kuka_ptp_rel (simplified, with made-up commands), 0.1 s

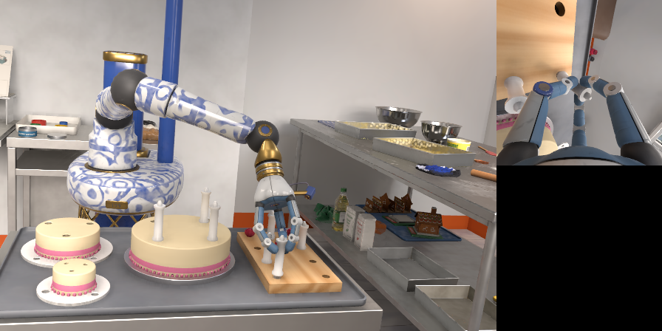R joints -8 72 69 77 75 -60 -73, 620 426 95, 59 18 -79, 80 -29 53, 13, tips 0 -11 147, 9 5 147, -19 11 147. Torso joints 574. Base. Camera 1620 207 480, -97 12 -21, 11 99 9

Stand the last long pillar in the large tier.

PTP_REL {A1 0.49, A2 -0.97, A3 1.95, A4 -0.44, A5 1.15, A6 -1.62, A7 -1.77}
GRIP(0.0)
SET_torso({t1 1.7})
